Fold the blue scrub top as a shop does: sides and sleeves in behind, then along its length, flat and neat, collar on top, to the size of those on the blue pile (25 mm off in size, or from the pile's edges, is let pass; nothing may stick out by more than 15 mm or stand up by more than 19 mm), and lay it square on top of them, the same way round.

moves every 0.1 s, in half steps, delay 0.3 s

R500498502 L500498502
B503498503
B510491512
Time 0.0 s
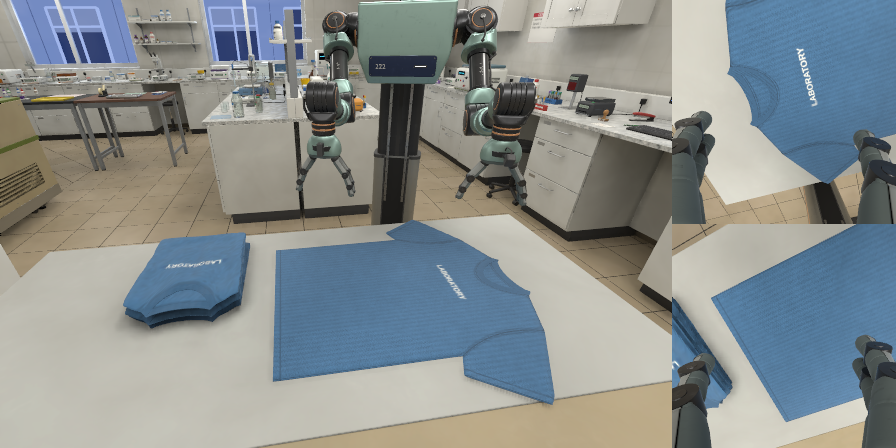C529 R491585460500600500598500478126t500425646i512574647m488574647e503546537 L598586444500600500402500522126t500575645i512426647m488426647e613552518

R498498502 B521482524
B533474537
B543467547
B548463553
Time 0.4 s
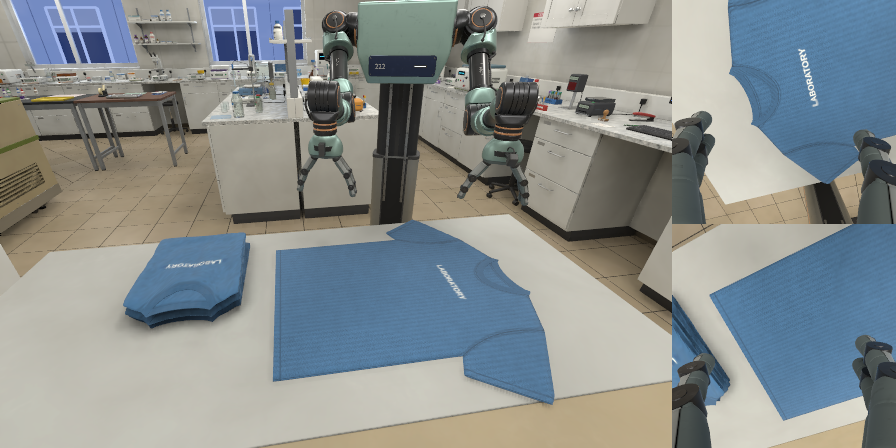C529 R493585457500600500598500480126t500425646i512574647m488574647e502546535 L600585444500600500402500520126t500575645i512426647m488426647e612552518

L496500498 B552460556
B553460558
B550463556
B545466551
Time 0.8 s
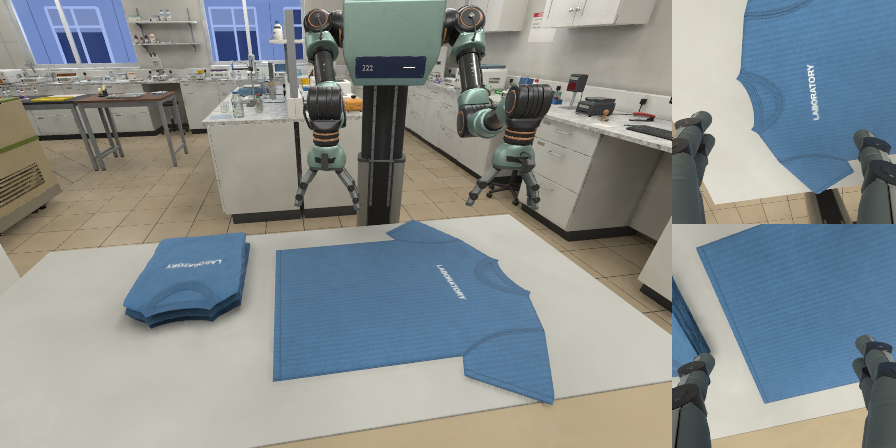C529 R494586434500600500600500493126t500425646i512574647m488574647e495546515 L602586434500600500400500506126t500575645i512426647m488426647e606552511

B539470545
B529477533
B519485522
hold
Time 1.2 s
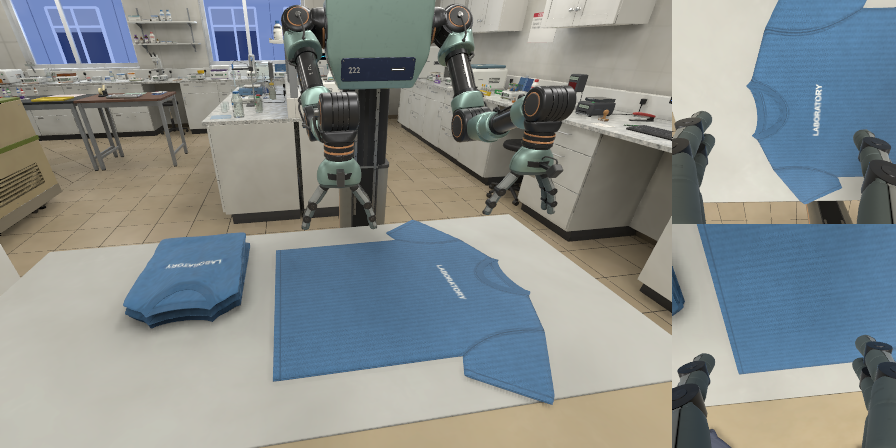C529 R502585408500600500600500509126t500425646i512574647m488574647e490546488 L608586426500600500400500491126t500575645i512426647m488426647e600553502

hold
hold
hold
hold
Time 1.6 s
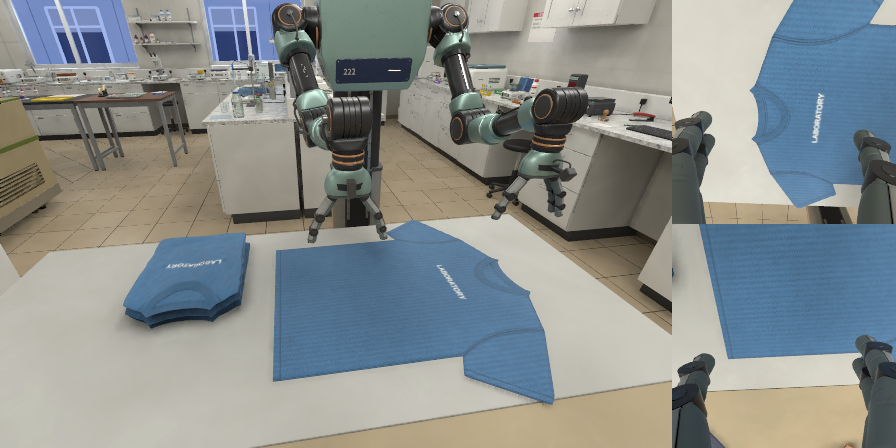C529 R505586399500600501599500514126t500425646i512574647m488574647e489546476 L610586422500600501401500485126t500575645i512426647m488426647e598553498

hold
hold
hold
hold
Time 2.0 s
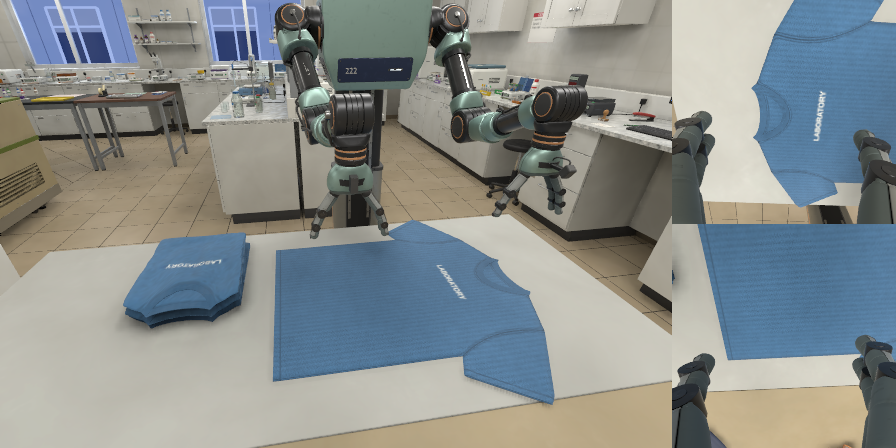C529 R506585401500600500599500514126t500425646i512574647m488574647e489546476 L611585424500600500401500486126t500575645i512426647m488426647e599552498

hold
hold
R498502502 L500502502
R498514500e499510496 L498512500e499510496
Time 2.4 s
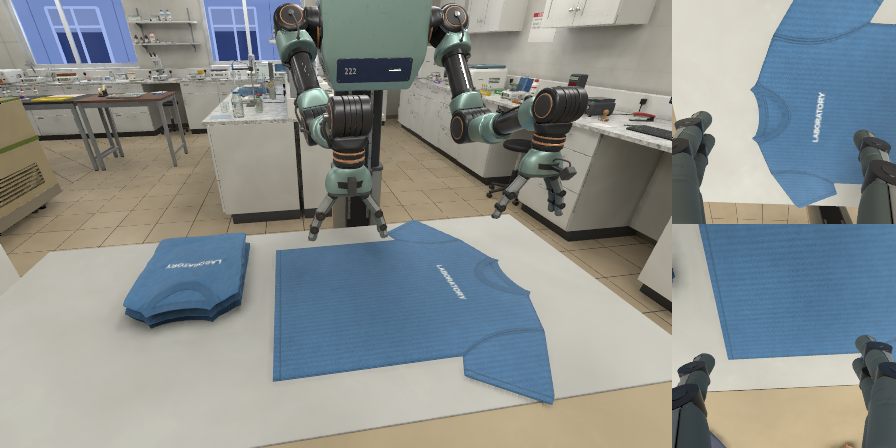C529 R505585400500600500599500514126t500425646i512574647m488574647e489546476 L611586423500600500401500486126t500575645i512426647m488426647e598553498

R498528502e499528496 L498528500e499528496
R500542502e499542496 L498542502e499542496
R500552502e498544498 L500552502e500546498
R500552502e498544498 L499552504e500544500
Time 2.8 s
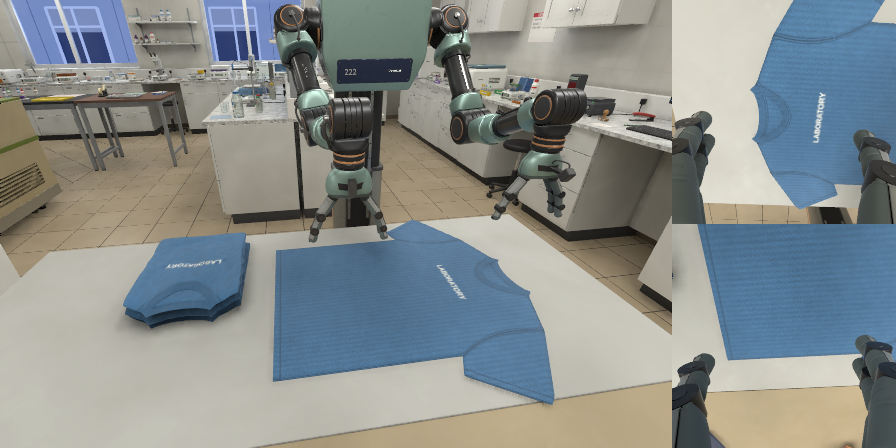C529 R505587400500600500599500514126t500425646i512574647m488574647e489547476 L611588423500600500401500486126t500575645i512426647m488426647e598553498

R499548504e498542498 L499548504e500542498
R499540504e499540496 L500540502e501540496
R497542504e499542496 L500542502e501542496
R498540502e499542496 L500540502e501542496
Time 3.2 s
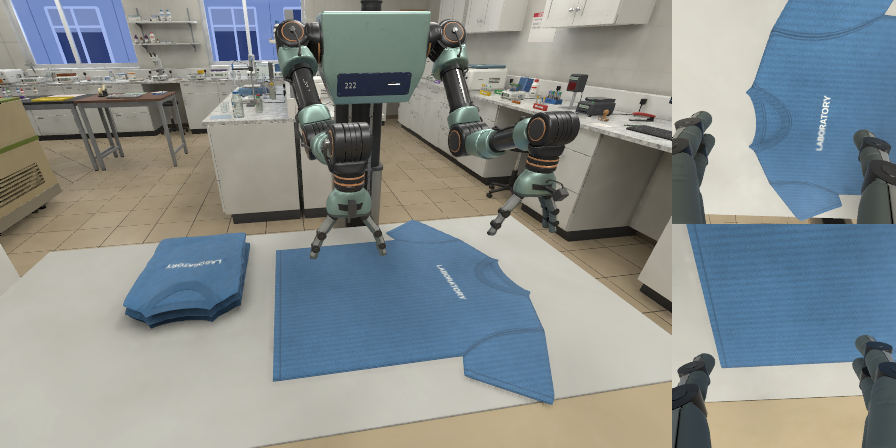C529 R505598400500600500599500514126t500425646i512574647m488574647e489556476 L611598423500600500401500486126t500575645i512426647m488426647e598563498

R500540502e499540496 L498538502e499542496
R500538502e501540496 L498538502e499540496
R500532502e501538494 L500532502e501538494
R498518502e501528494 L500518502e501528494
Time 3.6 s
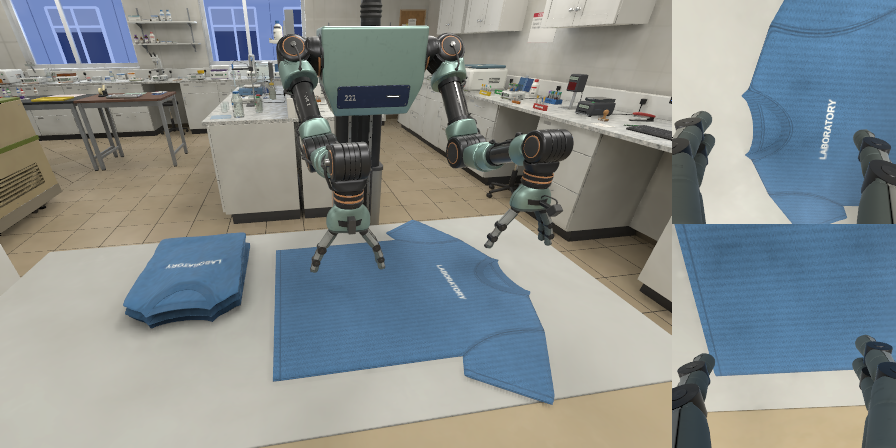C529 R505607400500600500599500514126t500425646i512574647m488574647e489565476 L611607423500600500401500486126t500575645i512426647m488426647e598572498

hold
hold
hold
R499500504
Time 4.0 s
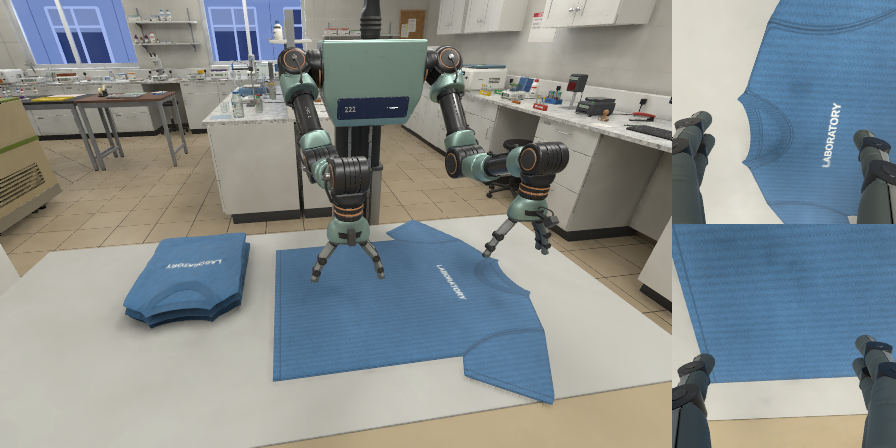C529 R505613400500600500599500514126t500425646i512574647m488574647e489573476 L611613423500600500401500486126t500575645i512426647m488426647e598580498

hold
R498500502500502500500t500508500i500492500m500492500 L500500502500502500500t500492500i500509500m500509500
R494500501500504500500t500512500i500488500m500488500 L500502502500504500500t500488500i500512500m500512500
R488498500500508500500t500511500i500489500m500489500 L502502500500508500500t500489500i500511500m500511500
R482498498500512500500t500509499i500490499m500490499 L502504500500512500500t500491500i500511500m500511500
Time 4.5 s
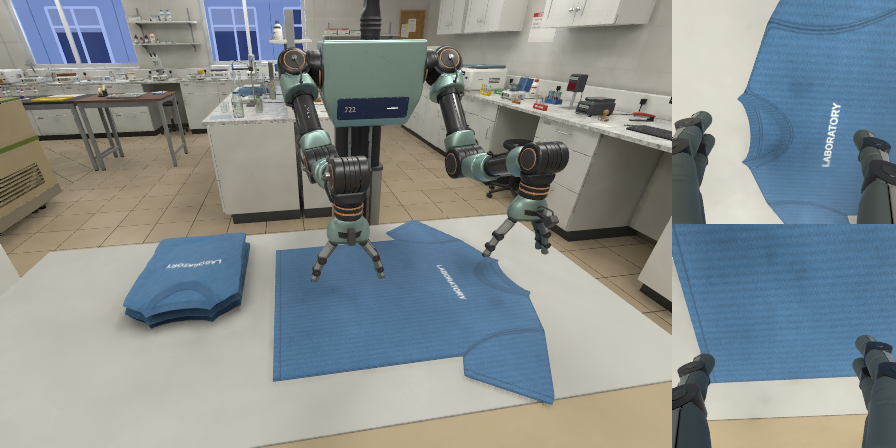C529 R505613400500600500599500514126t500425646i512574647m488574647e489574476 L611613423500600500401500486126t500575645i512426647m488426647e598580498

R476500497500516500500t500507500i500489500m500489500 L504504499500516500500t500493500i500511500m500511500
R470502496500520500500t500506500i500489500m500489500 L505508497500522500500t500494500i500511500m500511500
R465502493500526500500t500506500i500488500m500488500 L507510495500526500500t500494500i500511500m500511500
R463502493500530500500t500507500i500489500m500489500 L507512495498530500500t500494500i500511500m500511500
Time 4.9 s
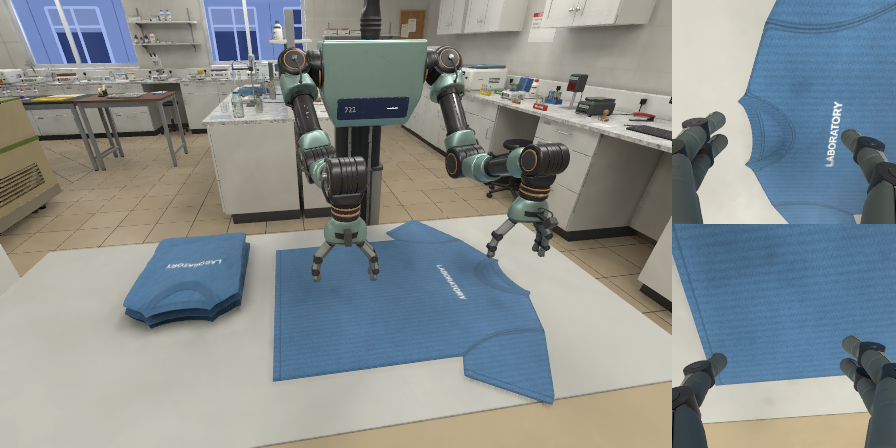C529 R503613400500600500600500509105t500438646i512560647m488560647e487574475 L611614423500600500400500491106t500562646i512440647m488440647e599580498

R461504492498532500500t500507500i500489500m500489500 L507512495498532500500t500493500i500511500m500511500
R458504494498534500500t500508500i500488500m500488500 L507512495500534500500t500492500i500511500m500511500
R458506494500536500500t500508500i500490500m500490500 L507512495500534500500t500491500i500511500m500511500
R460508494500534500500t500509500i500495500m500495500 L509512494500534500500t500491500i500505500m500505500
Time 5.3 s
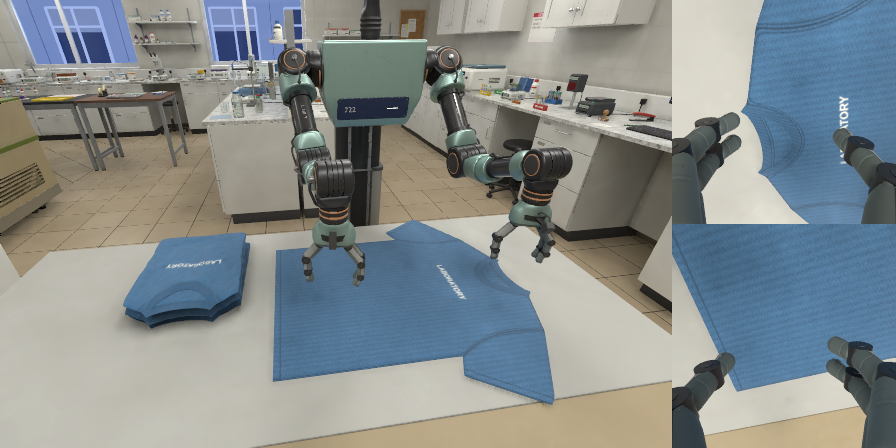C529 R497614398500600501600500491083t500446646i512546647m488546647e483574474 L613616422500600500400500509085t500555646i512453647m488453647e600579497

R463510493500534500500t500509500i500496500m500496500 L509514494500536500500t500491500i500504500m500504500
R464510495500534500500t500510500 L509512494500536500500t500491500
R467510493500536500500t500502499i500496499m500496499 L507512495498534500500t500499499i500504499m500504499
R466510495500536500500t500509498i500491498m500491498 L509514496498534500500t500491498i500509498m500509498
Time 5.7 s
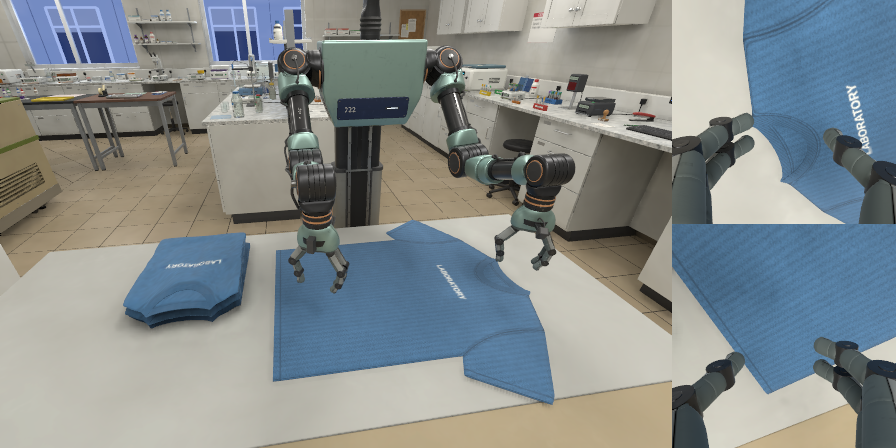C529 R488615396500600500595500467063t500455646i512535647m488535647e477574473 L614619420500600500405500532063t500545646i512465647m488465647e600579497

R470512496500534500500t500503500i500499500m500499500 L509514496500534500500t500498500i500501500m500501500
R470514496500534500500t500509499i500496500m500496500 L509514494500536500500t500491499i500504500m500504500
R473516495498534500500t500499501i500505501m500505501 L509512494500536500500t500500501i500496501m500496501
R473514495498536500500 L509512494500536500500
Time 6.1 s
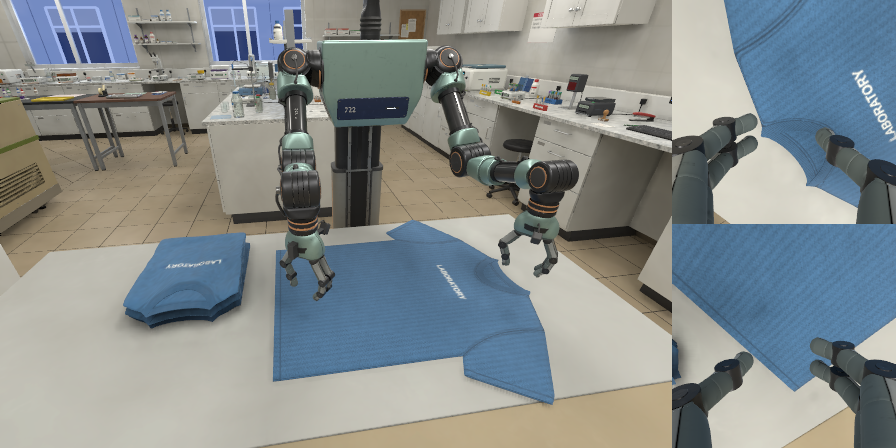C529 R482618395500600500584500445050t500463645i512531646m488531646e472574472 L616622419500600500416500555052t500538645i512469646m488469646e601578496

R474516497500536500500 L509512494500534500500
R476518497500536500500t500499500i500502500m500502500 L507514495498534500500t500501500
R480520498500534500500 L509514496498534500500
R480520498500534500500 L509514496500536500500
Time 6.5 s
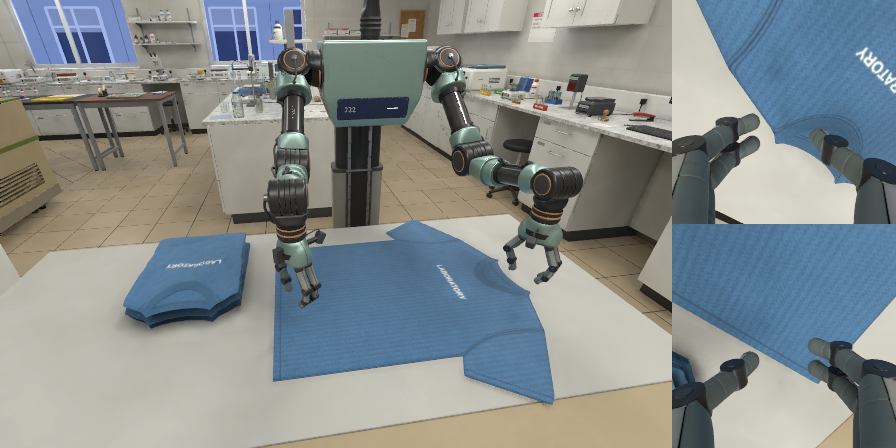C529 R476621393500600500568500426047t500467645i512531647m488531647e468574472 L618625417500600501433499574048t500533646i512469647m488469647e602576494

R482520496500534500500 L509512494500534500500
R484520497498534500500 L507512493500534500500
R486520499500532500500 L507510495500530500500
R487520502500528500500 L507510497500528500500
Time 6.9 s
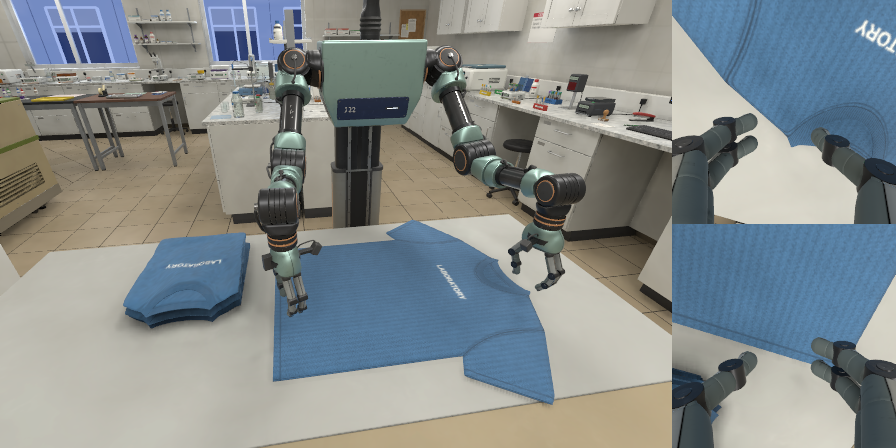C529 R471625392500600501547500412050t500466645i512533647m488533647e465573472 L620629415500600500453500588050t500534646i512467647m488467647e603575493

R490516500500524500500 L507508497498524500500
R494512501500518500500 L504506499498520500500
R496508501498514500500 L504502499500514500500
R498506502498510500500 L504502501500510500500
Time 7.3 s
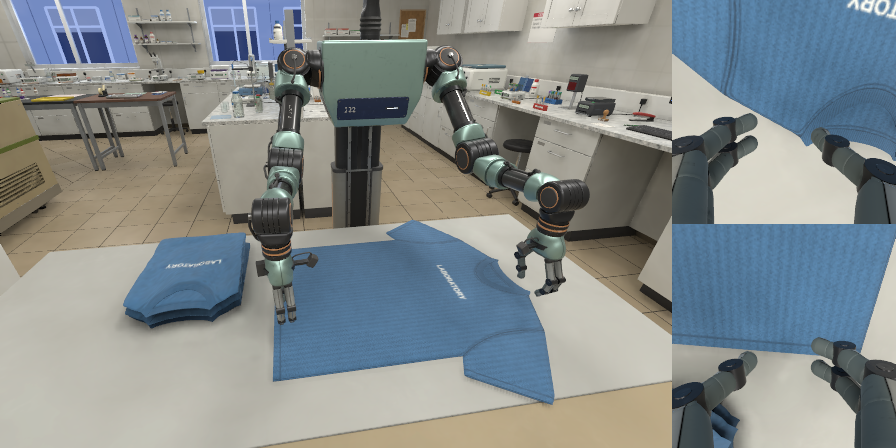C529 R468630391500600500526500403050t500466645i512533647m488533647e464573471 L622631414500600501474499596050t500534646i512467647m488467647e604573491

R497504504500506500500 L502500500500506500500
hold
hold
hold
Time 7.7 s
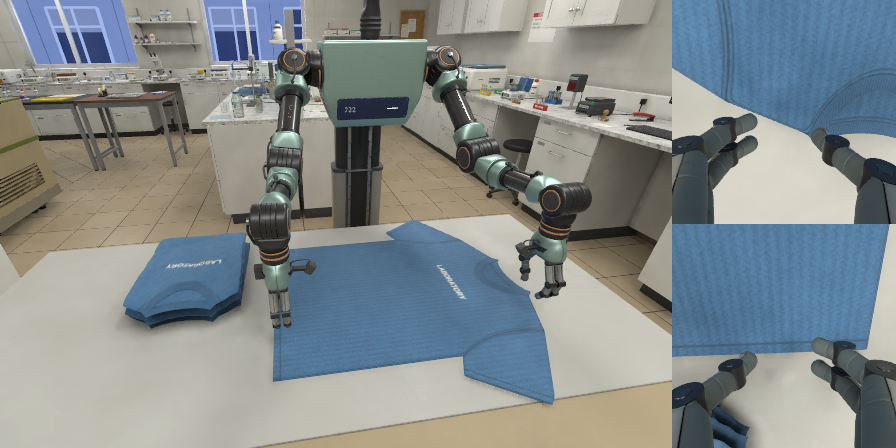C529 R467633391500600500515500401050t500466645i512533647m488533647e463573471 L623633413500600500485500599050t500534646i512467647m488467647e604572491

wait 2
L499498504
R501496504 L499496506
hold
R499496504
hold
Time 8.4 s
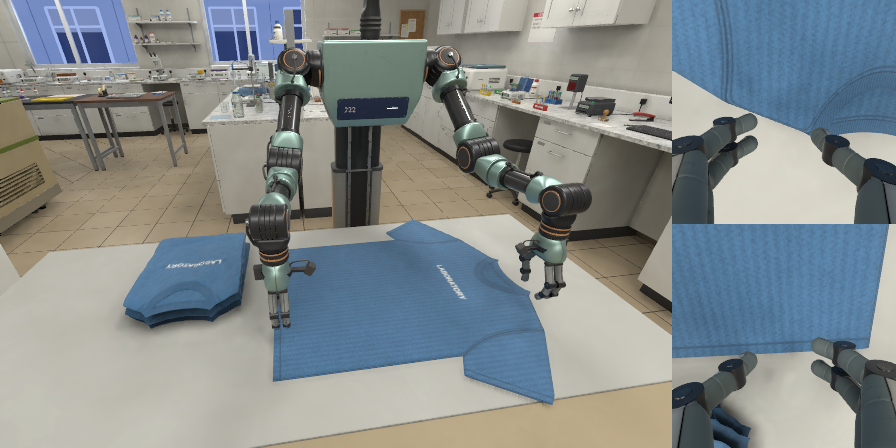C529 R467633391500600500514500401050t500466645i512533647m488533647e463573471 L623633413500600500486500599050t500534646i512467647m488467647e604572491

hold
R500502502 L498500502
R500506500 L496504499
R500510498 L494512499
R501514496 L495516497
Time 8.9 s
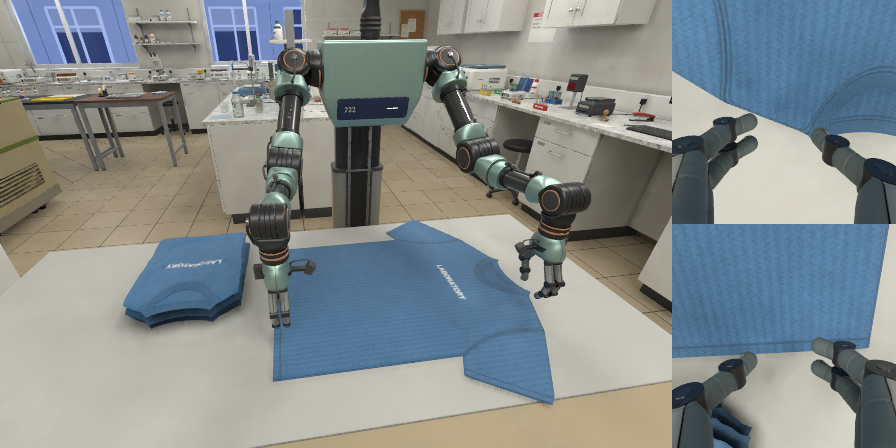C529 R467632391500600500514500401050t500466645i512533647m488533647e463573471 L623633413500600500486500599050t500534646i512467647m488467647e604573491

R501520496 L493520496
R501520496 L493520496
R499520496 L494522499
R499522496 L496522499
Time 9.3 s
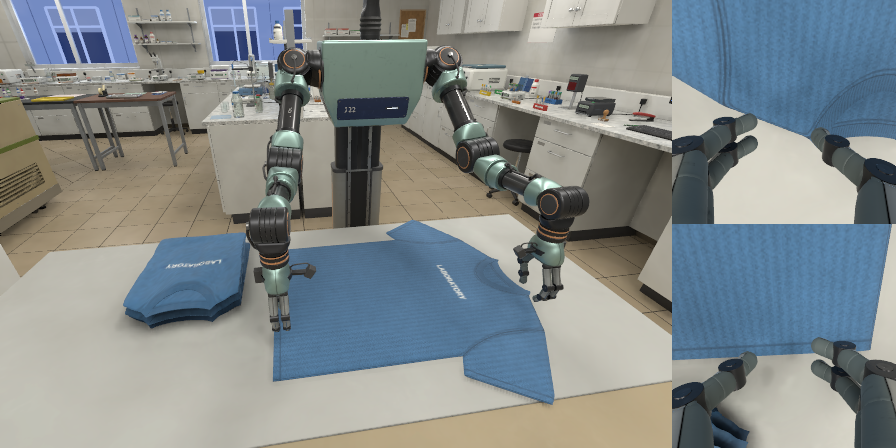C529 R467635390500600500514500401050t500466645i512533647m488533647e464572470 L622635413500600501486499599050t500534646i512467647m488467647e603572490

R500524498 L496522499
R500522498 L496522499
R500522500 L498524502
R500520502 L498520502
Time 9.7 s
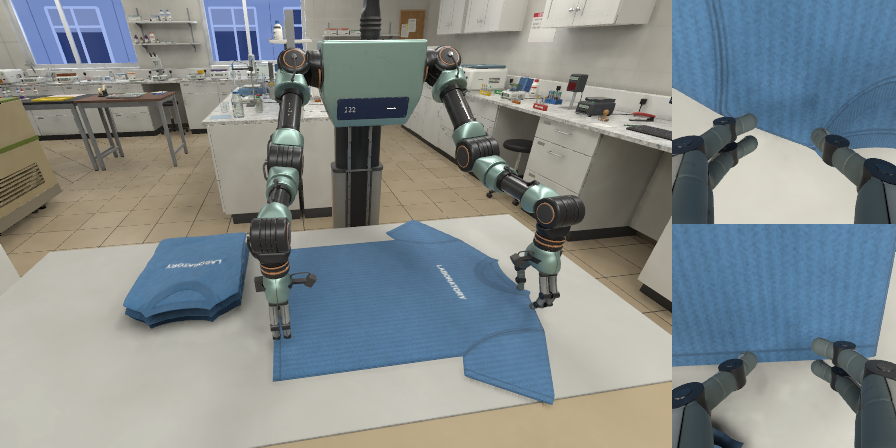C529 R467640389501600500514500401050t500466645i512533647m488533647e465570468 L621640412500600501486499599050t500534646i512467647m488467647e603571489

R500516502 L500516502
R499510504 L500510502
R499504504
hold
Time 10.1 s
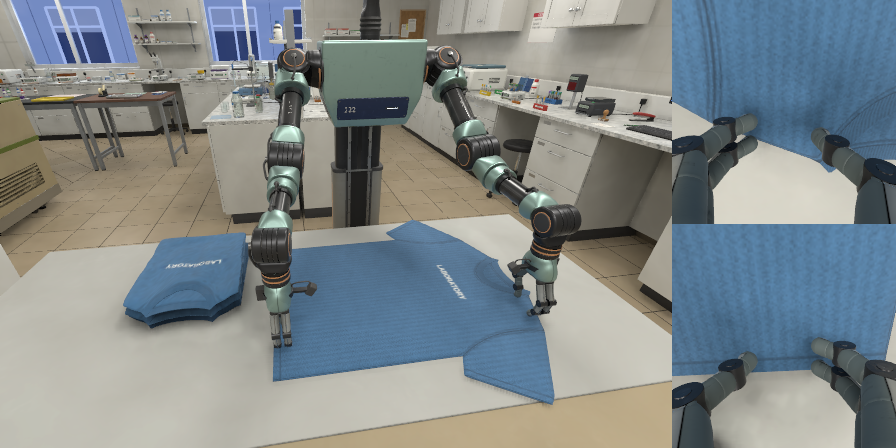C529 R467645388500600500514500401050t500466645i512533647m488533647e465567466 L620645411500600501486499599050t500534646i512467647m488467647e602569487

hold
hold
R501500504 L499500504
R501502504 L499504504
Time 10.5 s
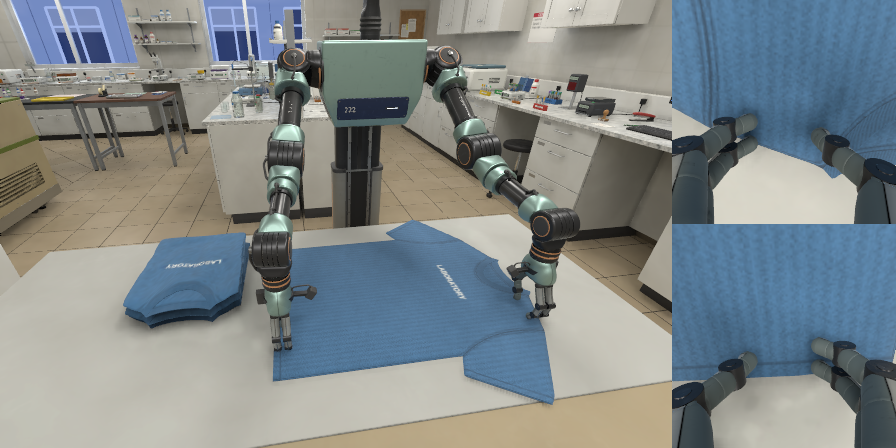C529 R467647388500600500514500401050t500466645i512533647m488533647e466566465 L620647411500600500486500599050t500534646i512467647m488467647e602568486

hold
R499500504
hold
hold
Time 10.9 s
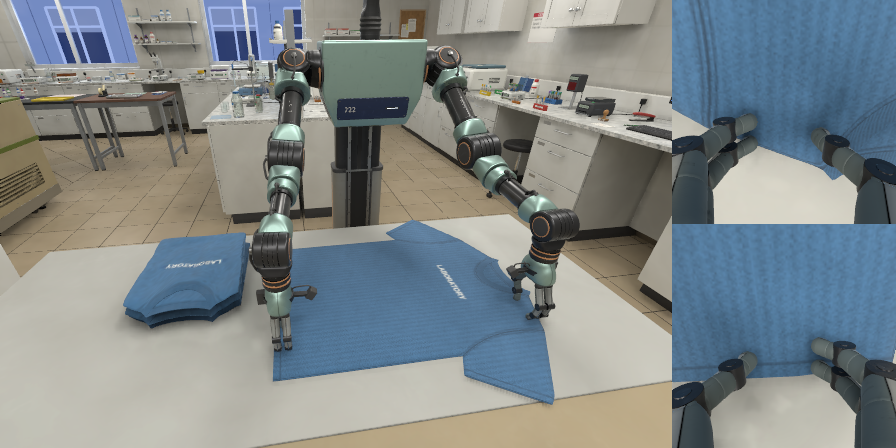C529 R467647388500600500514500401050t500466645i512533646m488533646e466566465 L620647411500600500486500599050t500534646i512468647m488467647e602568486

L500500502i500499500
R499502504 L500502502
hold
L499502504m500499500
Rm500501501
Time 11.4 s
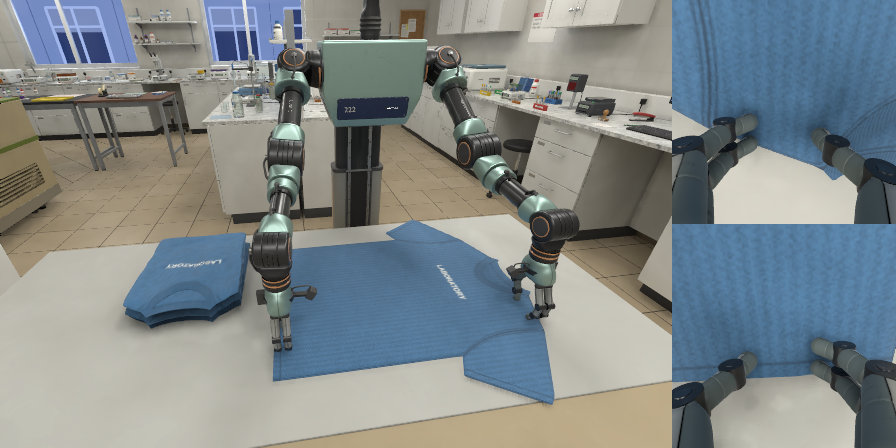C529 R467647388500600500514500401050t500466645i512533646m488533646e466565465 L620647411500600500486500599050t500534646i512468646m488467647e602568486

Rt500503499i500498500m500498500 Lt500497499i500501500m500502499
Rt500509498i500494499m500494499 Lt500491498i500506499m500506499
Rt500515497i500489498m500490498 Lt500486497i500510498m500510498
Rt500513497i500489498m500490498 Lt500487497i500510498m500510498
Rt500514497i500488498m500488498 Lt500486497i500512498m500512498
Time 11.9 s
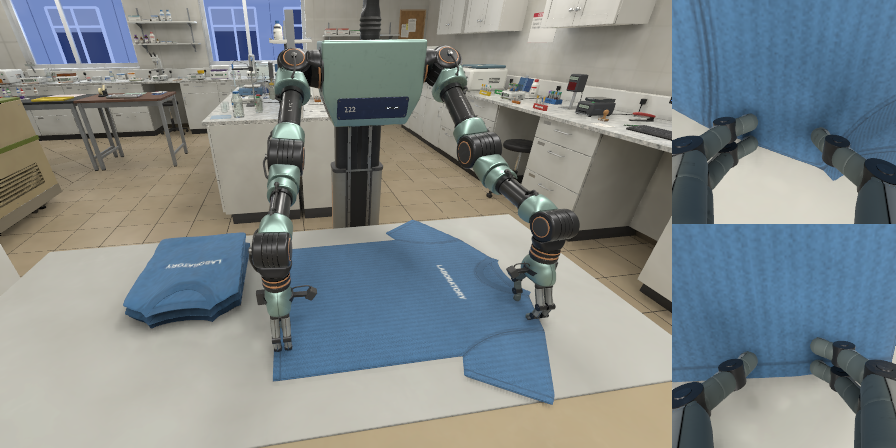C529 R467647388500600500514500401048t500467645i512532646m488532646e466565464 L620648411500600500486500599048t500533645i512468646m488468646e602567486

Rt500507499i500493500m500493500 Lt500492499i500508500m500508500
Rt500503500
Rt500499502 Lt500500501i500502501
Rm500500501 Li500500501m500500501
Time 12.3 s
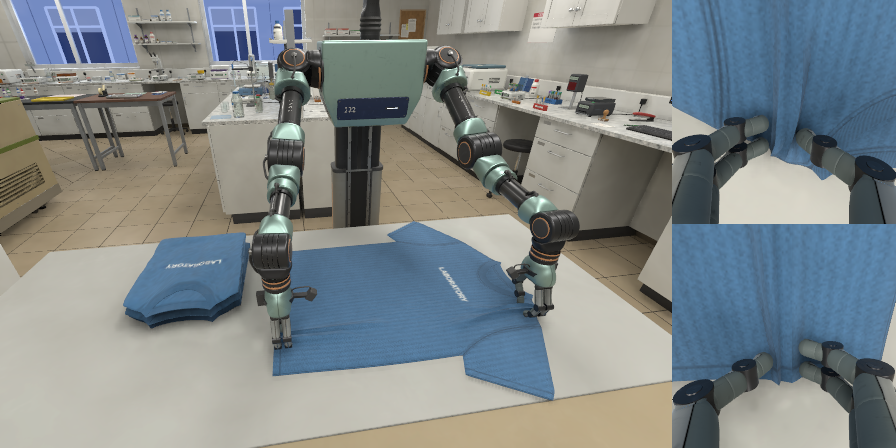C529 R467648388500600500514500401020t500483642i512520644m488520644e466565464 L620648411500600500486500599021t500518642i512480644m488480644e602568486

Rt500496502i500502501m500502501 Lt500504502i500498501m500498501
Rm500502502 Lt500505503i500496502m500496502
Rt500501500i500499501m500500501 Lm500495502
Rt500507498i500495499m500496499 Lt500500501i500498501m500499501
Rt500513495i500490497m500491497 Lt500492497i500505499m500506498
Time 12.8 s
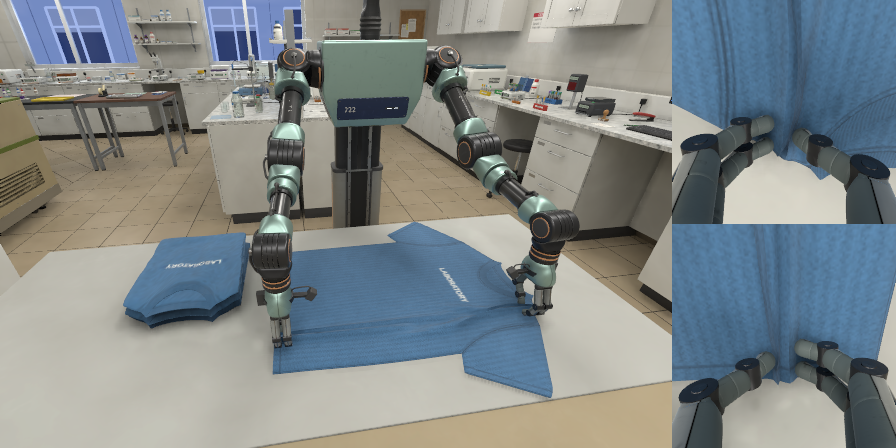C529 R467648388500600500514500401018t500483644i512518645m488518645e466565464 L620648411500600500486500599017t500517643i512483645m488483645e602568486

Rt500513495i500490497m500490497 Lt500486495i500510498m500511497
R501498504t500508498i500494499m500494499
Rt500501501i500498501m500499501 Lt500494498
Rt500502500i500498500m500498500 Lt500496499i500504499m500505499
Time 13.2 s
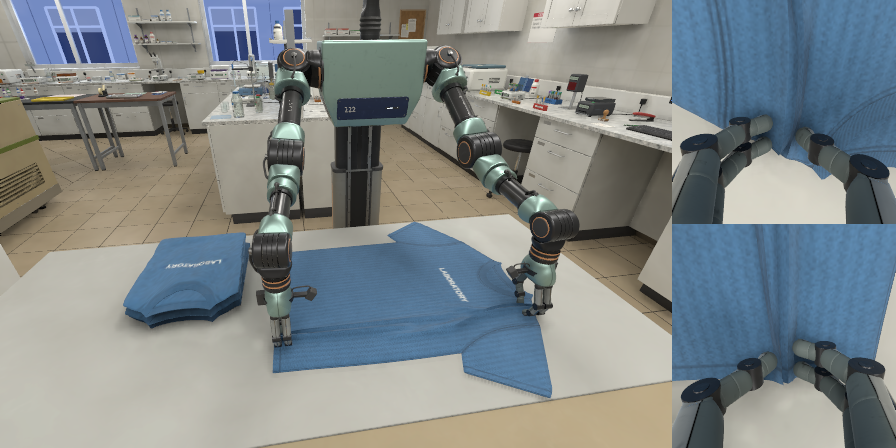C529 R467648388500600500514500401010t500487642i512514644m488514644e466565464 L620648411500600500486500599019t500518645i512482645m488482646e602568486

Rt500502500i500498500m500498500 Lt500498500i500502500m500503500
Rt500503499i500497499m500497500 Lt500497500i500503500m500503500
Rt500507498i500494498m500495499 Lt500493497i500506498m500506498
Rt500509496i500492497m500493497 Lt500490496i500508497m500509497
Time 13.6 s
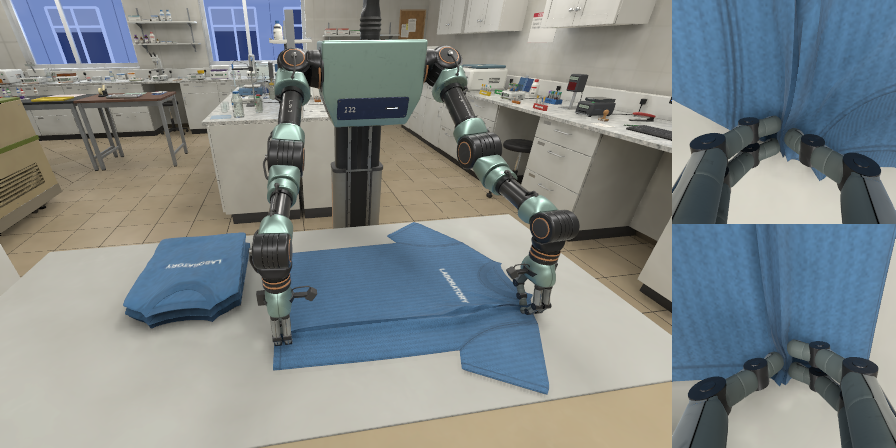C529 R467648388500600500514500401003t500491642i512511644m488511644e466565465 L620648411500600500486500599002t500509642i512490644m488490644e602568486

Rt500515493i500488495m500488495 Lt500486493i500511495m500512495
Ri500487495 Lt500485493i500512495m500513495
Rt500515492m500488495 Li500513495
Ri500486495m500488495 Lt500485492
Rt500515492 Lt500484492m500514494
Li500513494
Rt500516492i500486494m500487495
hold
Li500514494
hold
Rm500487494
Ri500485494
R499498504
R499494504t500517491 L499494504
R499488504 L499488504498500500500
R499480504498500500500m500487494 L500480502
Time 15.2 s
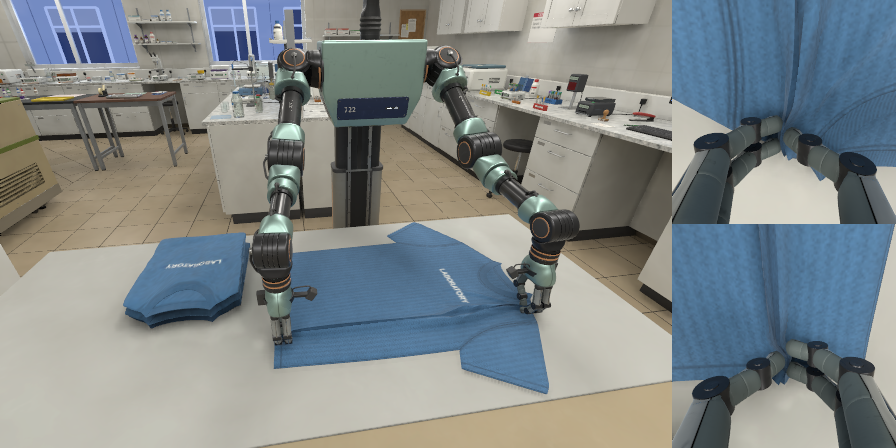C529 R467648388500600500514500401000t500493643i512510645m488509645e466565465 L620648411500600500486500599000t500508643i512491645m488491645e602567486

R500470502496500501500 L502472502496500499500m500515494
R497462504494500501500 L502462502496500499500
R497456504 L502458502494500499500t500483491m500515493
R497456504496502499500 L500456500
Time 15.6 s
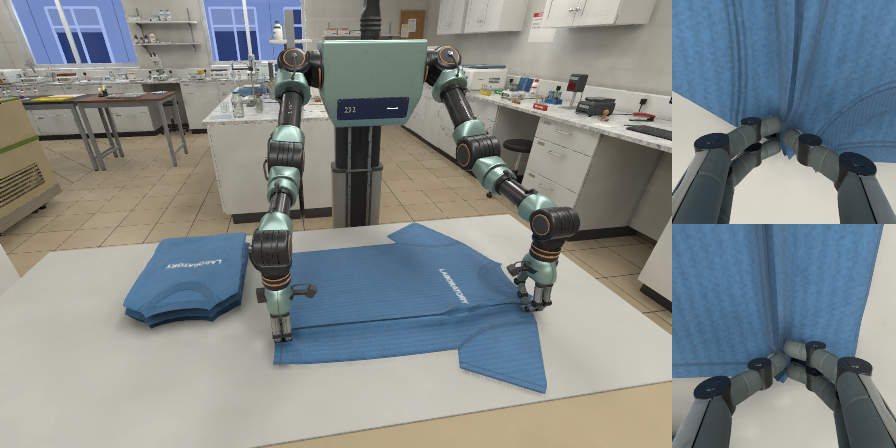C529 R468645388501600499514499401000t500494643i512508645m488508644e465567466 L620646411500600499486501599000t500508643i512491645m488491645e602569487

R500456502496502499500 L500456500496500499500
R500456500494500499500 L502454500494500499500
R500456500494498499500 L502456502
R500456502494500499500 L502454502496500501500
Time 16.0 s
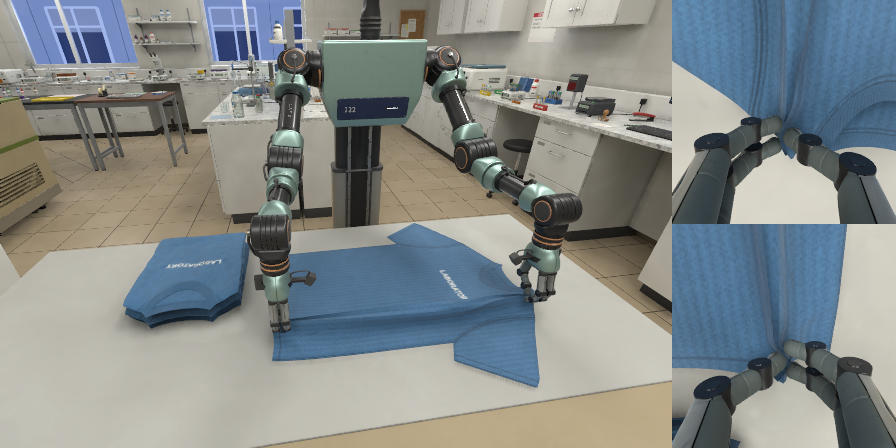C529 R467637388500600496514496401000t500494643i512508645m488508644e464571470 L620637410501600496486504599000t500508643i512491645m488491645e602573490

R500456502496500499500 L500456500496500501500
R500456502496500499500 L500458500494500499500
R498456502496500499500 L500456500494500499500
R498458502496500499500 L502456500496500499500
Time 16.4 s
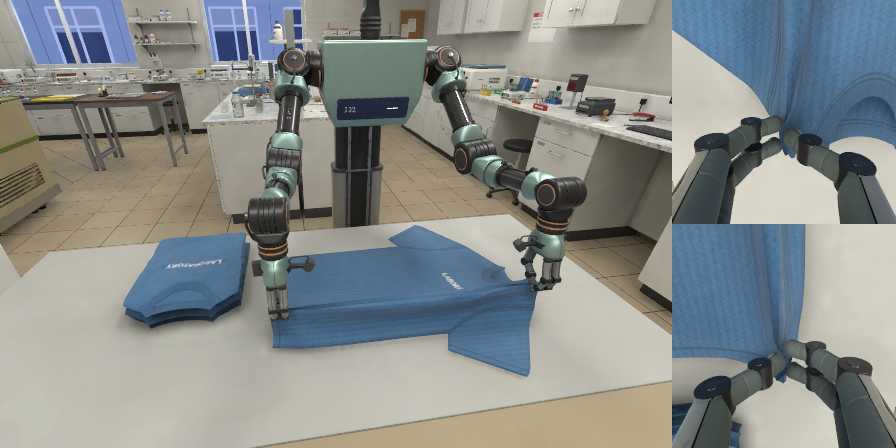C529 R467628388501600492514492401000t500494643i512508645m488508644e463574472 L621629410501600493486508599000t500508643i512491645m488491645e603574492

R498458502496500499500 L502456500496500499500
R500462502494500499500 L500462500496500499500
R500466502 L500468502496500499500
R500476502 L502476502
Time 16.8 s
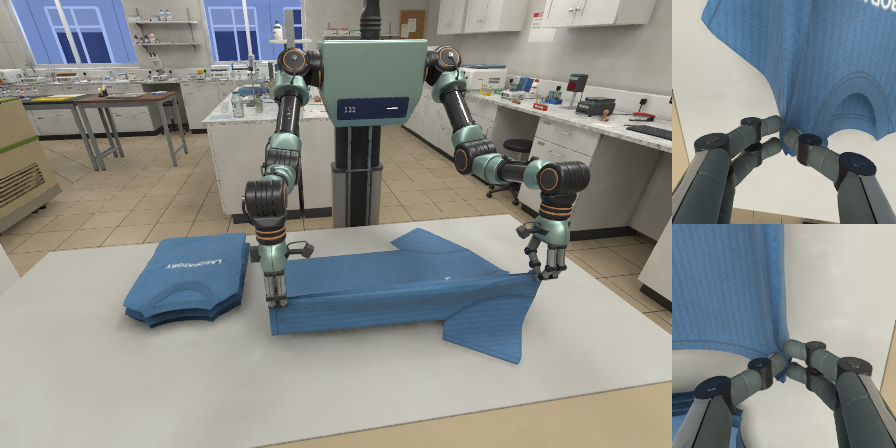C529 R467620387502599489514489402000t500494643i512508645m488508644e462574473 L621620410502599489486511598000t500508643i512491645m488491645e604575493

R500482502498500500500 L502482502498500500500
R500490502
L500496502
hold
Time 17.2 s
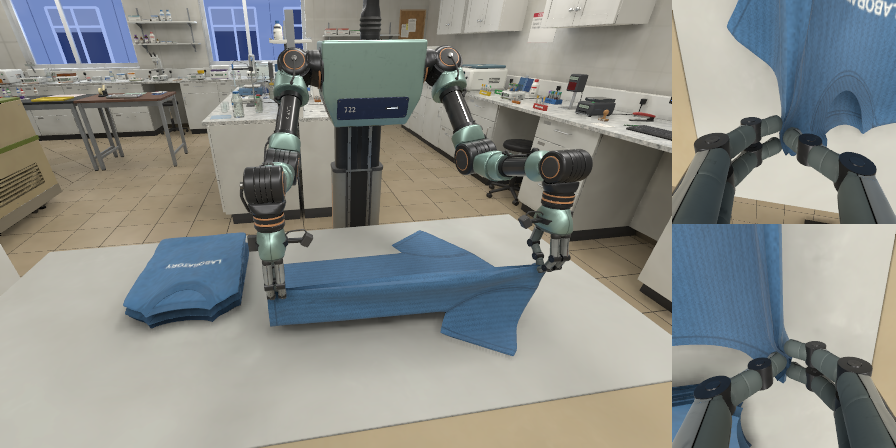C529 R467614387502599487514487402000t500494643i512508645m488508644e461574473 L621615409502599487486513598000t500508643i512491645m488491645e604575493

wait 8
R500496502 L500494502
R500492500498500500500 L500490500498500500500
R500486498 L500486498496500499500
R499484496496500499500 L503484496496500499500
